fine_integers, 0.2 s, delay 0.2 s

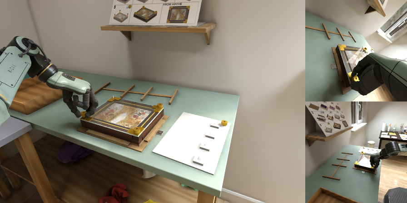R 388 341 73, -2 -5 -100, 91 -41 0, 12, tips 20 40 148, 31 71 150, 7 72 149, -13 52 68. Base. Camera 242 -281 411, 53 71 -46, 79 -61 -3
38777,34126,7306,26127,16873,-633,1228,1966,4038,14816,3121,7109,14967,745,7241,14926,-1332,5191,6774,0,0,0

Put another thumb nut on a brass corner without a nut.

38772,34107,6976,26122,16876,-631,0,1978,4680,14651,3010,6759,14844,743,6971,14863,-1330,5121,6776,-6,-1,0
